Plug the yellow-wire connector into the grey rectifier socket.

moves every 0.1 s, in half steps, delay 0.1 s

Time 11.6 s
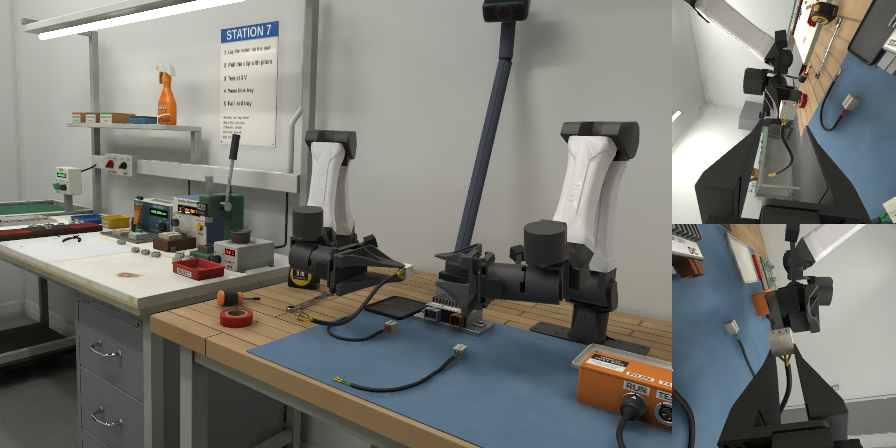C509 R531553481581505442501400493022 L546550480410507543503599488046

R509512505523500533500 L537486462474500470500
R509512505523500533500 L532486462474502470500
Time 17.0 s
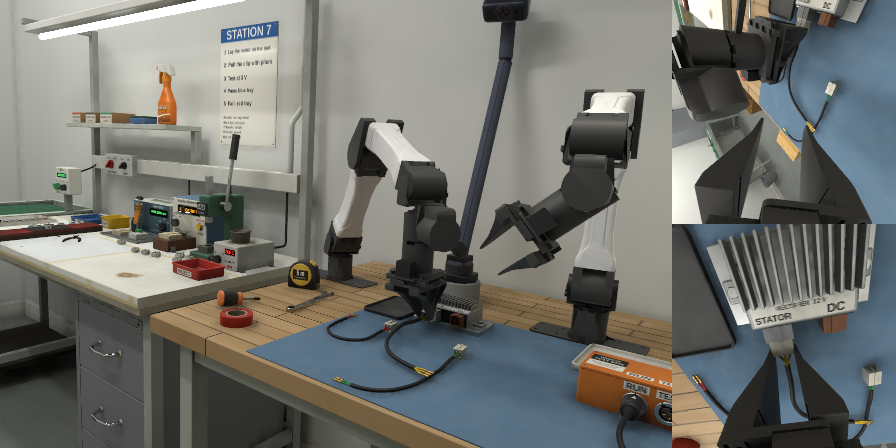C509 R547579496505600500576496435022 L562544458430567526549571450046

hold
R508496516506500495500
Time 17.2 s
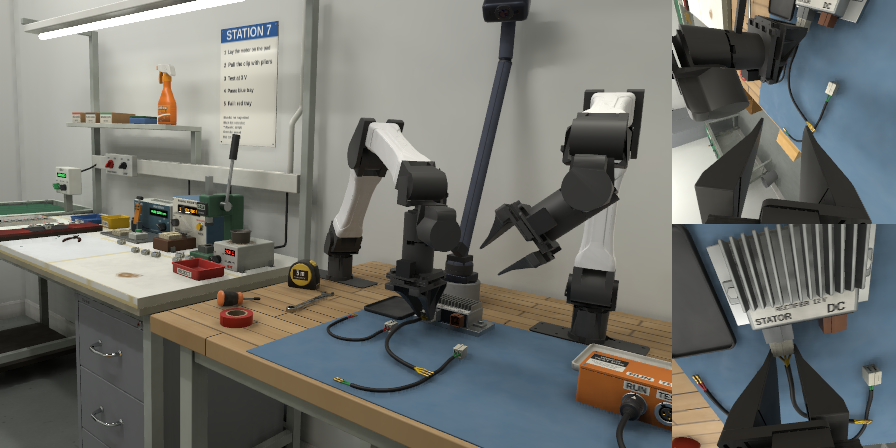C509 R547579496504600500576497435022 L562544458430567526549571450046

hold
hold
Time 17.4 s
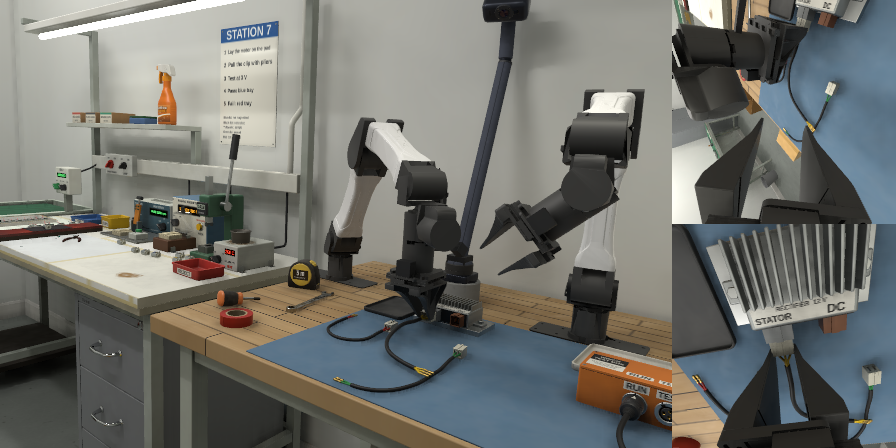C509 R547578496505600499576496435022 L562544458430567526549571450046

R522490545522498489500
R535484574536498482500
R544474603548498476500
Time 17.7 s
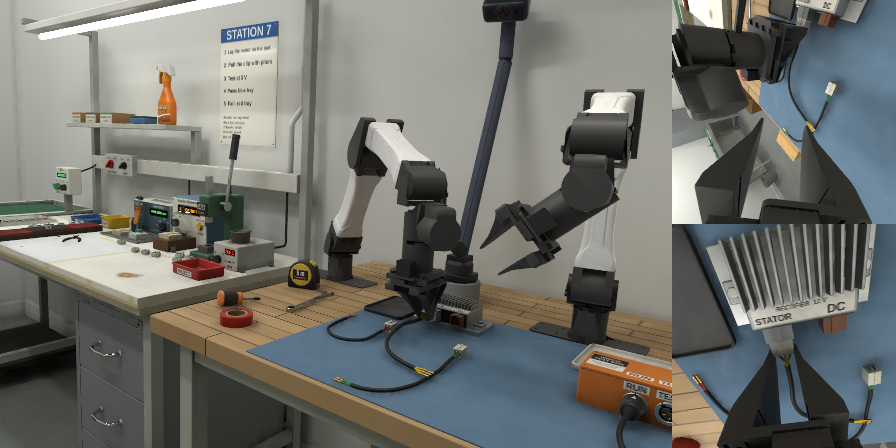C509 R547579497505600500576496435022 L562544458430567526549571450046

R554462627559498471500
R564450651572500464500
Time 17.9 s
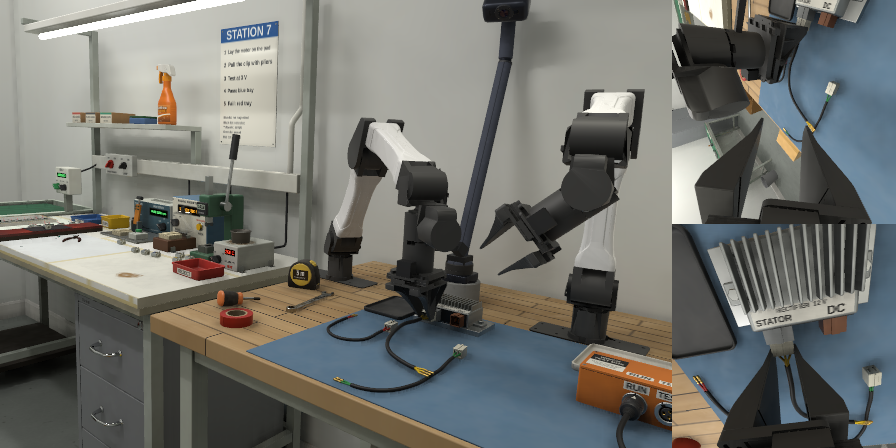C509 R547579497505600501576497436022 L562544458430567526549571450046

R572440672583502461500
R575430688591500459500
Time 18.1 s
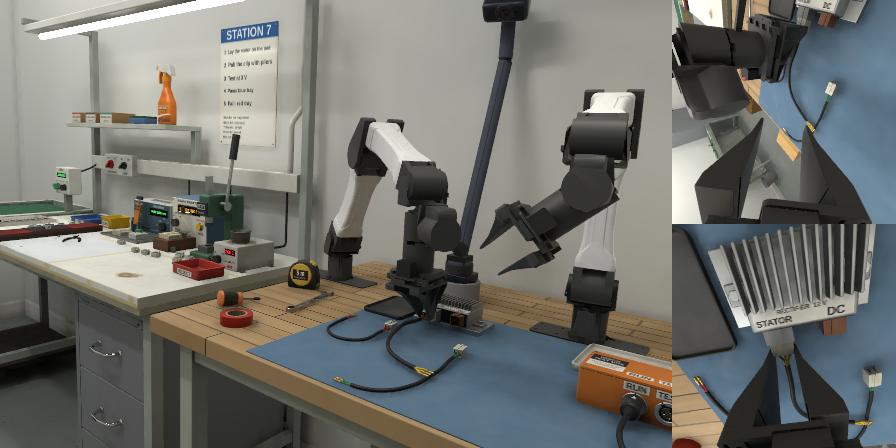C509 R548578498506600502576497435022 L562544458430567526549571450046

R577422701597500457500
R576418699599502456500
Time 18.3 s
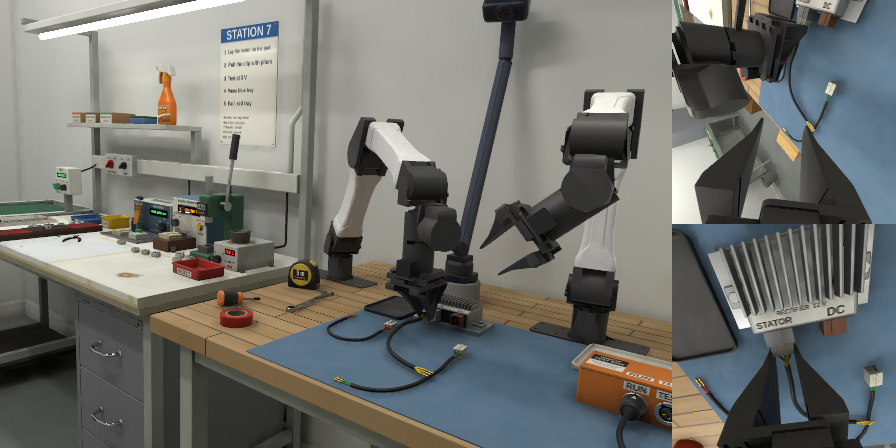C509 R549579499506600503576497435022 L562544458430567526549571450046

hold
hold
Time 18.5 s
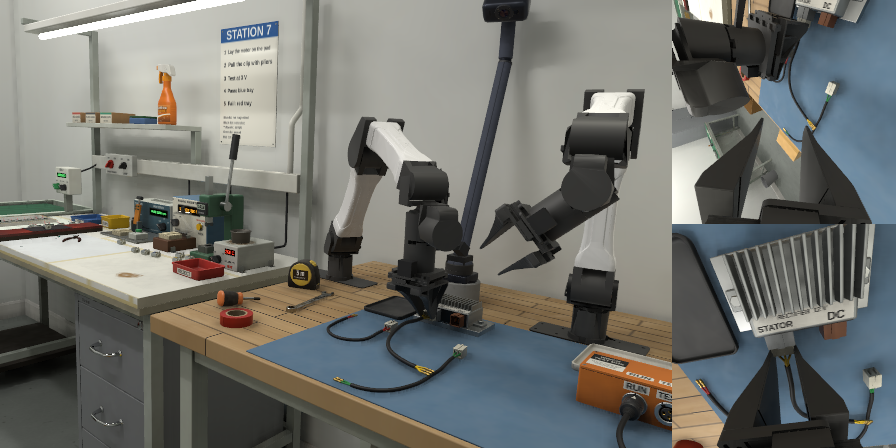C509 R549579500506600503577498436022 L562544458430567526549571450046

R563432663582502462500
R556448635566500467500
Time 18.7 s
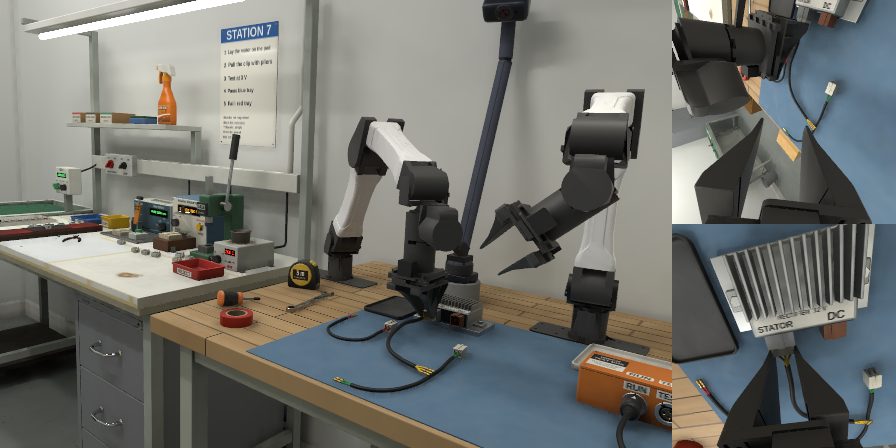C509 R549579499506600502576497436022 L562544458430567526549571450046

R544464607554500473500
R532478582539498480500
R519486551524498486500
R505494520511500495500
R491498487496500502500
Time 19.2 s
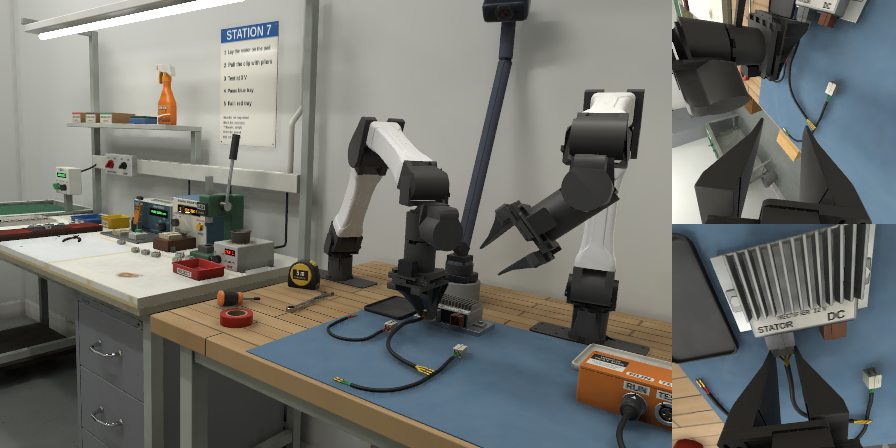C509 R548579498505600500576497435022 L562544458430567526549571450046

R479500461484502508500
R478500460482502509500
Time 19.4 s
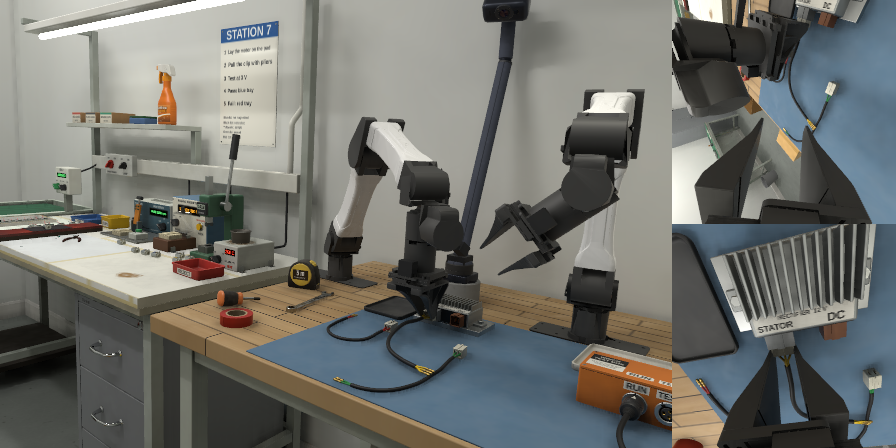C509 R547579497504600499575497434022 L562544458430567526549571450046

R484500463482500509500
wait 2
R496500484492498502500
R504498500499498498520
R505498502499498498500
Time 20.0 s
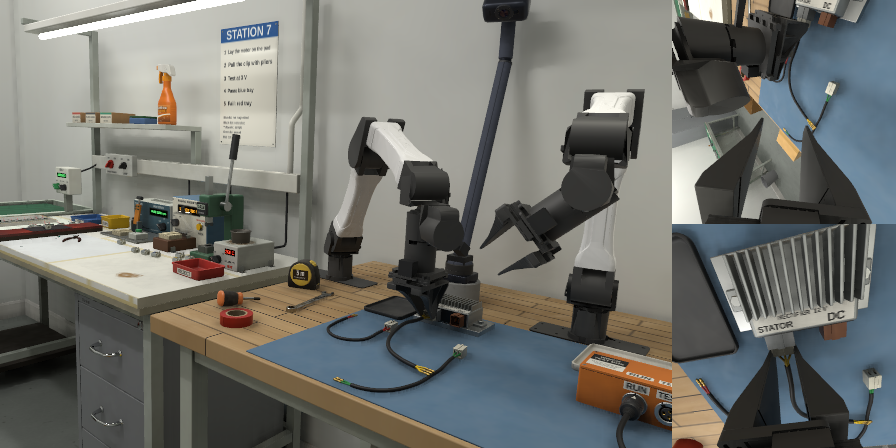C509 R547579497504600499575497434022 L562544458430567526549571450046

R503498501
R499500498498498501500
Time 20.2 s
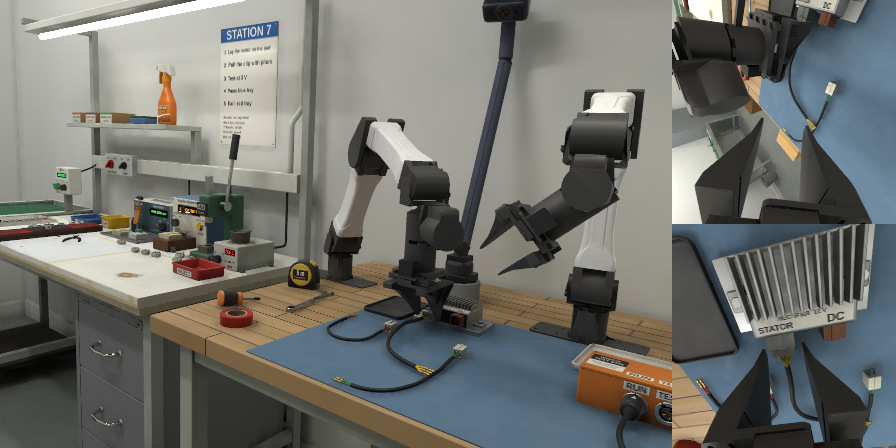C509 R548578497505600500575496434042 L562544458430567526549571450046

R498498496
R496488493
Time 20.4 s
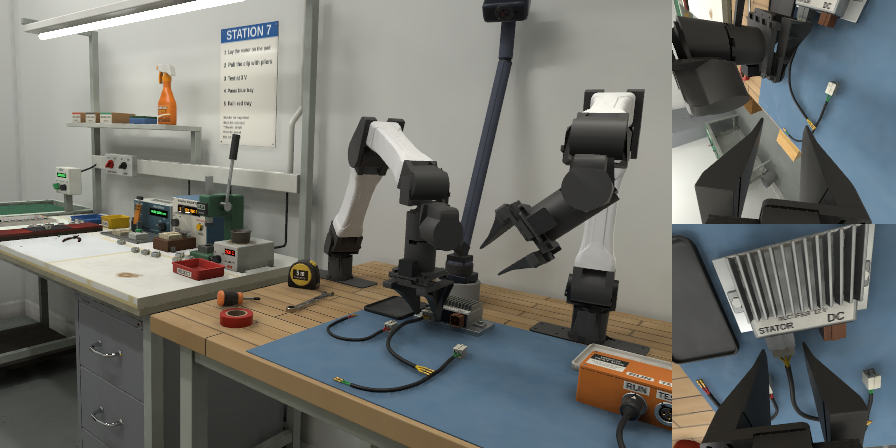C509 R548578498505600500576496435042 L562544458430567526549571450046

R493474490
R487452487
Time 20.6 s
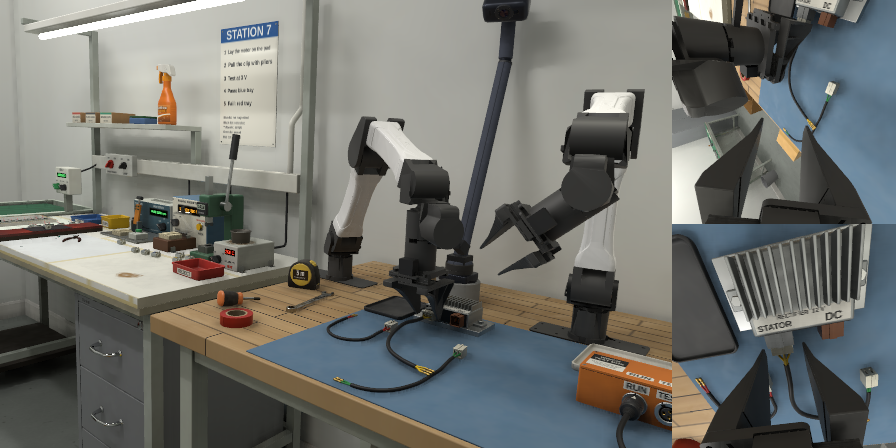C509 R547578497505600499576496435042 L562544458430567526549571450046

R480434483
R481430485
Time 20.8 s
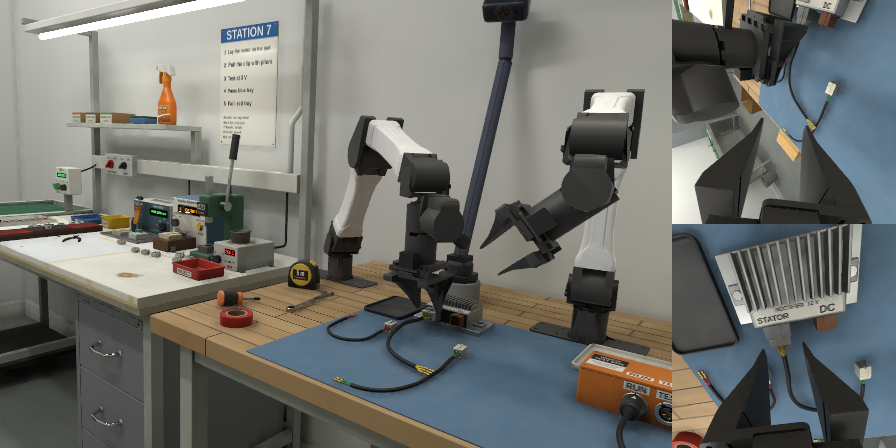C509 R547573496505600499576496435042 L562544458430567526549571450046

R483438488
R488454490
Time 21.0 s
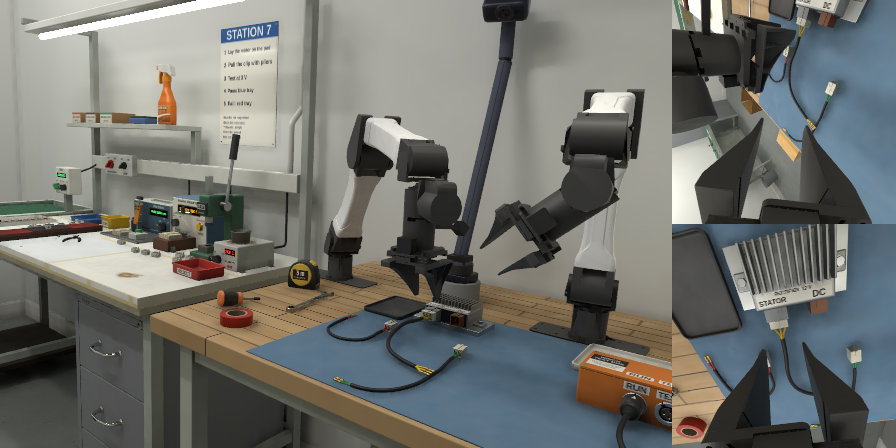C509 R545567494505600499576496435042 L562544458430567526549571450046

R492470493
hold
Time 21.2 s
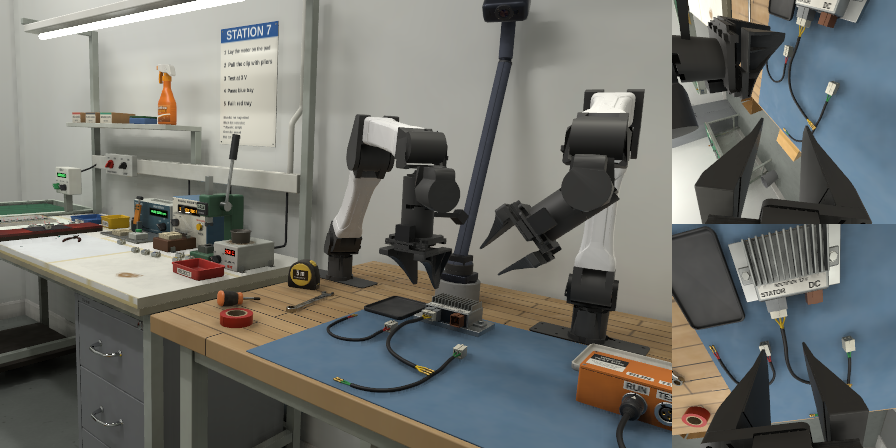C509 R544562493505600499576496435042 L562544458430567526549571450046

hold
hold
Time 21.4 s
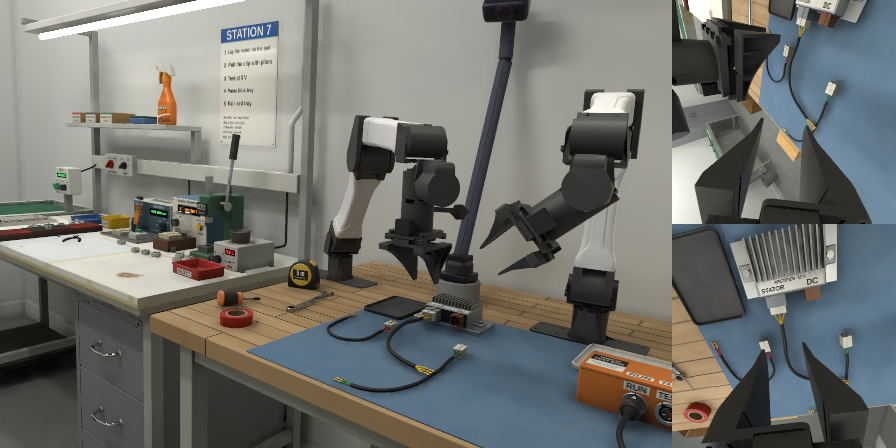C509 R544560493505600499576496435042 L562544458430567526549571450046

hold
hold
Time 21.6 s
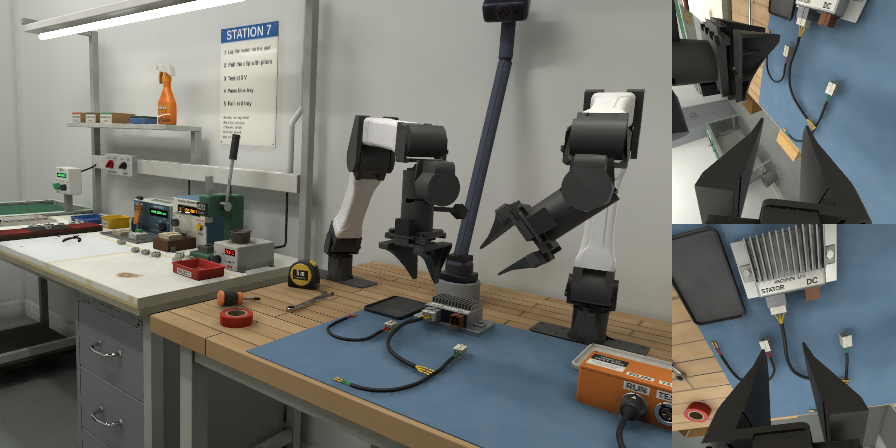C509 R544560492505600499576496435042 L562544458430567526549571450046

hold
hold
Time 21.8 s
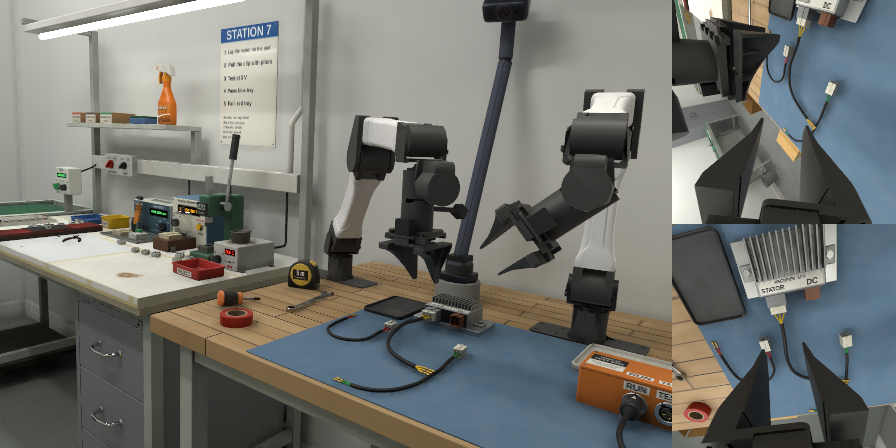C509 R544560492505600499576496435042 L562544458430567526549571450046

hold
hold
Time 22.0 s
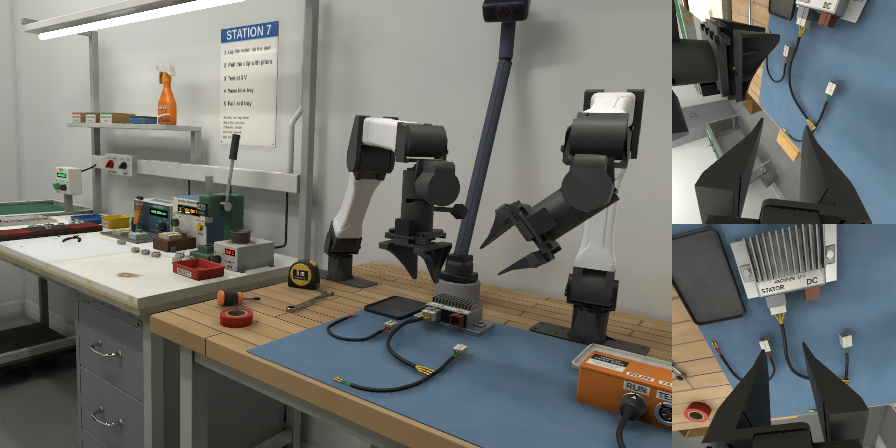C509 R544560492505600499576496435042 L562544458430567526549571450046

hold
hold
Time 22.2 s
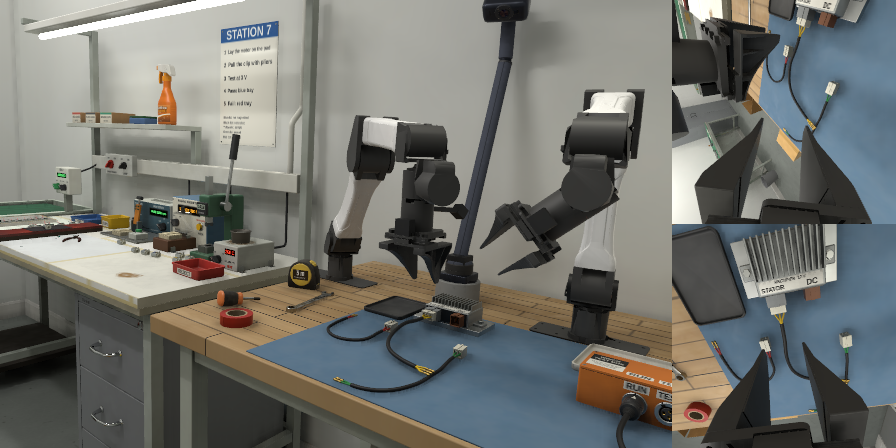C509 R544560492505600499576496435042 L562544458430567526549571450046

done
